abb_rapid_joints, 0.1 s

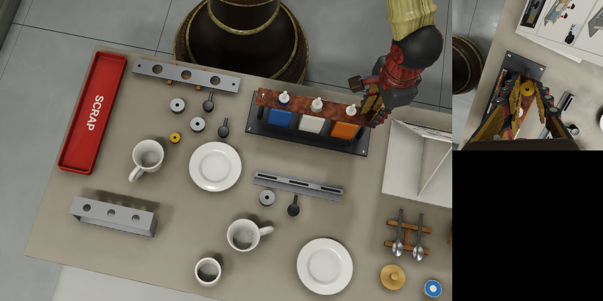R joints -59 33 24 74 0 48 -79, 384 579 152, 0 0 -100, 67 74 0, 22. Torso joints 255. Camera 965 582 1221, -29 -19 -94, -57 82 0
MoveAbsJ [-58.5,33.3,24.4,74.1,0.0,47.8,-79.1], vmax, fine, tool0;
g_MoveTo 21.7;
Set_torso [255.2];

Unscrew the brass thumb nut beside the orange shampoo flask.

MoveAbsJ [-58.5,33.2,24.4,74.0,0.1,47.9,-110.0], vmax, fine, tool0;
g_MoveTo 9.5;
